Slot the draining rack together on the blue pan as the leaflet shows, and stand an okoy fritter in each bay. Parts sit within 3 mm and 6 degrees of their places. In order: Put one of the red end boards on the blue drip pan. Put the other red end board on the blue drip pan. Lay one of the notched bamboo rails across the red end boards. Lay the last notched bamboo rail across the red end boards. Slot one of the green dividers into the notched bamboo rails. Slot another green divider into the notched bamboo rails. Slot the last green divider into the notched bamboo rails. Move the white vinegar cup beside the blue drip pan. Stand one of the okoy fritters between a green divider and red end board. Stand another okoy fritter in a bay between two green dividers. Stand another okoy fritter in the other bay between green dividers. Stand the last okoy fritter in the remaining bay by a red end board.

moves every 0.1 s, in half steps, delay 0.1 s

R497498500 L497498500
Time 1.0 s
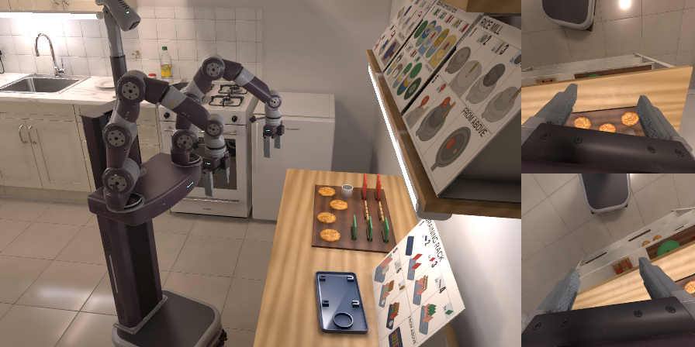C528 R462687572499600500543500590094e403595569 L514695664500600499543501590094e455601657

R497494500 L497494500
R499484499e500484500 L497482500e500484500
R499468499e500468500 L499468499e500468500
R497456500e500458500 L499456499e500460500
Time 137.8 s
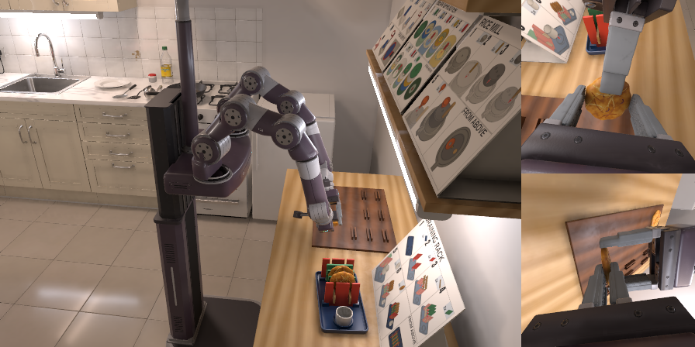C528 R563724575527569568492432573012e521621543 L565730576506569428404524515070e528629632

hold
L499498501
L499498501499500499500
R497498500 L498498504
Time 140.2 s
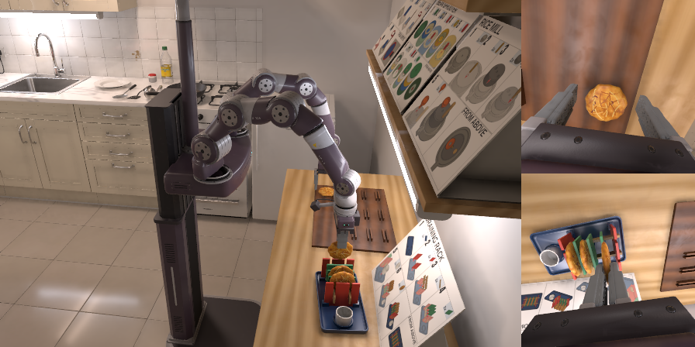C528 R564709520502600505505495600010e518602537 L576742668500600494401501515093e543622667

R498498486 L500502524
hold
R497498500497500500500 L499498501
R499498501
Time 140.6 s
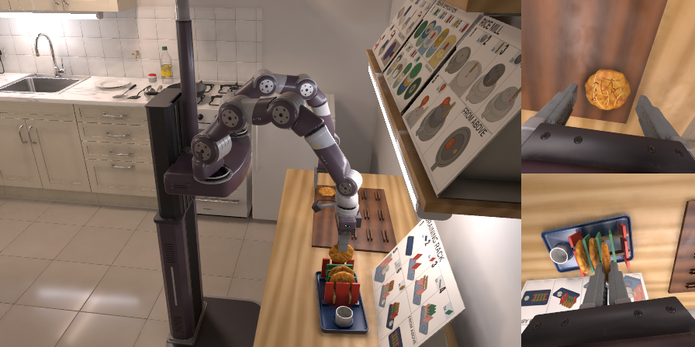C528 R565709517500600501505499600010e519602536 L576743672500600499401500514093e543623668

hold
hold
R497502500 L499500501
R497508500501500501500 L499502501
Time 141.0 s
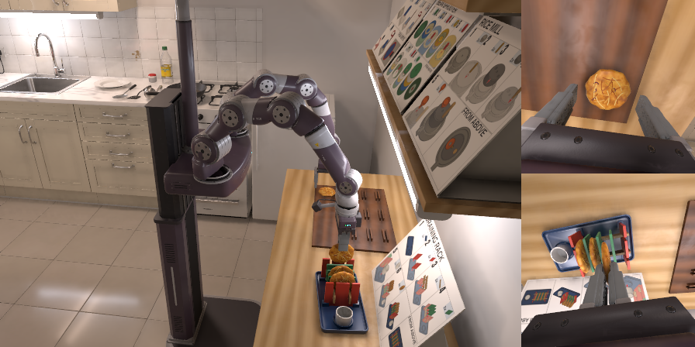C528 R565709517500600500504500600010e519602537 L576743673500600500401500514093e543623668

R497518500 L499506499
R497526500 L499508499501500501500
R497534500 L500512500
R499538501 L499514501
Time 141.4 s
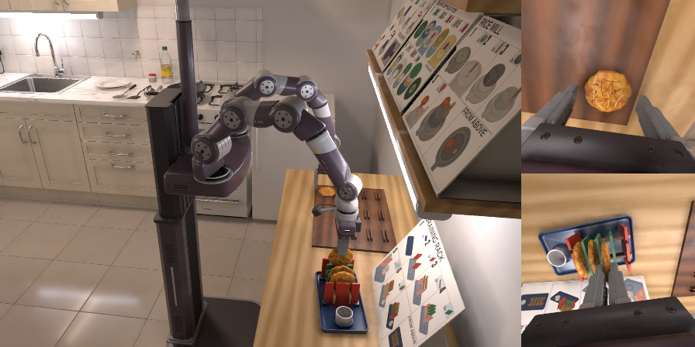C528 R564714517500600501505499600010e520605536 L577745672499600500401499514093e544625668

R499536501 L499514501
R499532501 L499514501
R496526501 L499512499
R497518500 L499510499
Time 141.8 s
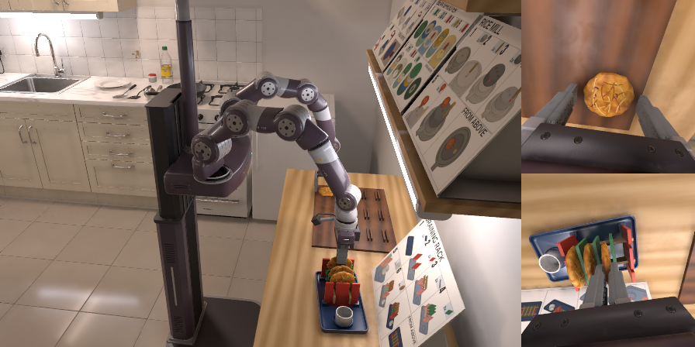C528 R565722517499600501505499600010e523611535 L577749673499600500401499514093e545628668

R497510500 L500506500
R499504501 L499502501
hold
hold
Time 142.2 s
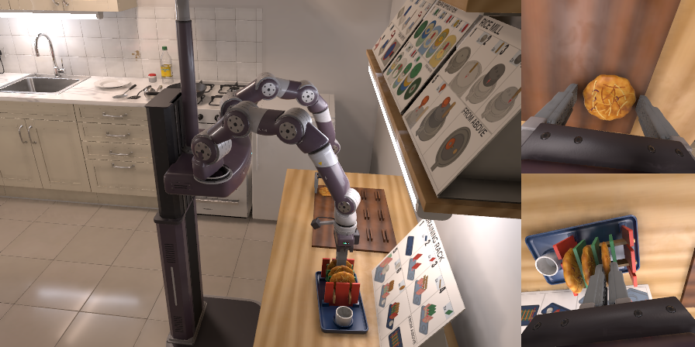C528 R564724517500600501505499600010e523613535 L577750672499600500401499514093e545630668

R497498500500500500505 L497500500500500500474
hold
hold
hold
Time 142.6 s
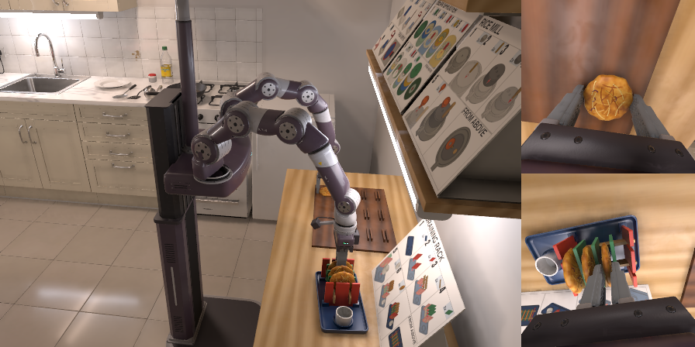C528 R564724517499600501505499600015e523614535 L577750672499600500401499514072e545630668

L499496501
R497490500 L499490501
R499478501 L499484499
R497464503 L497472497
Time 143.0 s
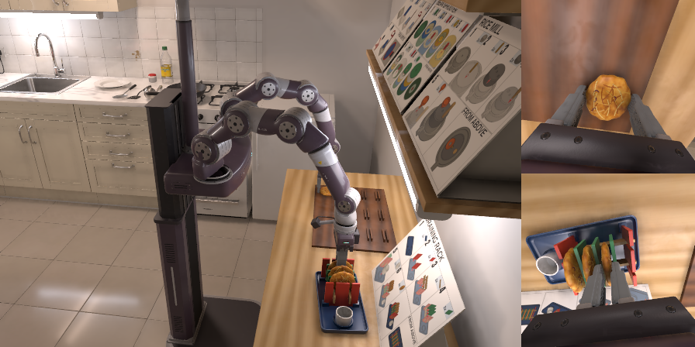C528 R564723517499600501505499600015e523613535 L577749673499600500401499514068e545629668

R497454508503500497505 L498460491497500500500
R497460530510500496500 L495462467490500498500
R499472555516500494500 L492468440480502496500
R497488583525498491500 L489476413472504496500
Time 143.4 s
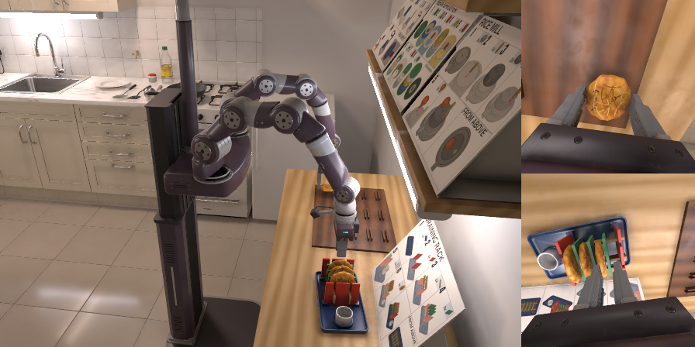C528 R564715522502600506504494600020e521606536 L576742667501600495401501514068e543623667

R495500605532498487500e500496508 L487480393466504495500e480494472
R494504613535500488500 L486482383462504494500
R496504614536500486500 L485480382461506492500
R495504617536500486500 L486480383461506492500
